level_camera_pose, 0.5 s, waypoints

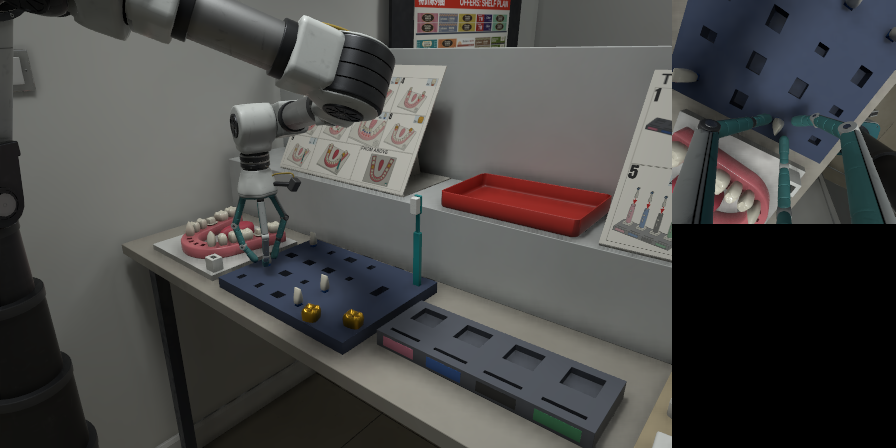R -170 445 973, 0 100 0, -69 0 -72, 31, tips 0 -27 200, 17 9 199, -17 10 199. Base. Camera 466, -1 36 93, 100 3 0
R457611493500600500431500428031t500500500i500500500m500500500 B500500500

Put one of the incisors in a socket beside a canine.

R457611493500600500431500428020t500505500i495497499m505497499
